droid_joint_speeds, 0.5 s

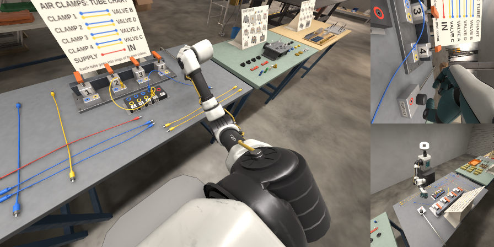R joints 39 32 99 17 -75 -35, 615 -472 132, 34 -58 -74, 91 40 11, 13, tips 17 27 106, 17 67 108, 6 44 75, -10 40 66, -21 40 59. Torso joints 266. Base. Camera 102 -51 503, 43 -38 -82, -59 -80 6

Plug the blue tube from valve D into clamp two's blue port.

[-0.02, 0.01, -0.31, -0.63, -0.23, 0.80, 0.86, 0.000, 0.000, 0.000, 0.000, 0.000, 0.000, 0.000, 0.000, 0.000, 0.000, 0.000, 0.000, 0.000, 0.000, 0.000, 0.000, 0.000, 0.000, 0.000]
